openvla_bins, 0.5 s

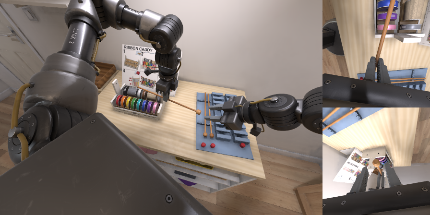R 200 23 494, -52 5 86, -49 80 -34, 40. L 24 -46 588, 0 64 77, 50 -67 55, 7. Base. Head 40 50. Camera 628, 0 -64 -77

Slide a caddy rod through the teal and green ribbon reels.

127 128 128 128 128 128 93 126 128 128 128 128 128 0 128 128 169 128 128
